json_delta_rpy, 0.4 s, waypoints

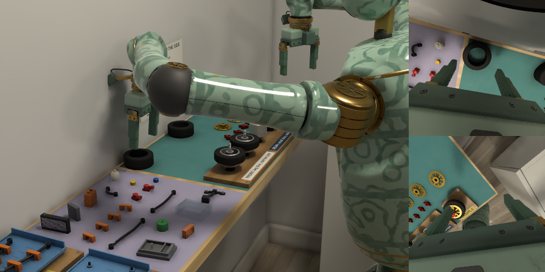R 483 -313 131, 0 0 -100, -32 -95 0, 110. L 589 265 74, 11 2 -99, 22 -98 0, 82. Camera -271 1196 558, 55 -75 -36, -81 -59 -1

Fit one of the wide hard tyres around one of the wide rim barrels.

{"right": {"position": {"x": 0.0, "y": -0.1, "z": -0.1}}, "left": {"position": {"x": 13.6, "y": 4.4, "z": -14.6}, "rotation": {"roll": 0.3, "pitch": -0.6, "yaw": -1.5}}}
